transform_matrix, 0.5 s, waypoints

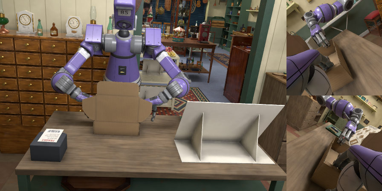R 511 -133 60, 0 22 -98, 3 97 22, 41, tips 15 17 124, 23 73 125, 6 73 125, -10 40 66. L 509 133 57, 0 -21 -98, -4 98 -21, 72, tips 15 -2 125, 23 -88 125, 6 -89 125, -10 -40 66. Base. Camera 1776 22 630, -94 7 -33, 5 100 7
right matrix: -0.999 0.033 -0.004 0.511 0.031 0.975 0.222 -0.133 0.011 0.222 -0.975 0.060; gripper: 0.041; thumb: 0.015 0.017 0.124; index: 0.023 0.073 0.125; middle: 0.006 0.073 0.125; ring: -0.010 0.040 0.066
left matrix: -0.999 -0.035 0.003 0.509 -0.035 0.977 -0.209 0.133 0.005 -0.209 -0.978 0.057; gripper: 0.072; thumb: 0.015 -0.002 0.125; index: 0.023 -0.088 0.125; middle: 0.006 -0.089 0.125; ring: -0.010 -0.040 0.066
base: 0.000 0.000 0.000

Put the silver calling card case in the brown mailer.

right matrix: -0.999 0.035 -0.003 0.512 0.034 0.975 0.219 -0.127 0.011 0.218 -0.976 0.060; gripper: 0.044; index: 0.024 0.076 0.125; middle: 0.006 0.076 0.125
left matrix: -0.999 -0.037 0.003 0.510 -0.037 0.978 -0.206 0.128 0.005 -0.206 -0.978 0.057; gripper: 0.075; thumb: 0.015 -0.002 0.124; index: 0.024 -0.091 0.126; middle: 0.006 -0.092 0.125; ring: -0.010 -0.041 0.066
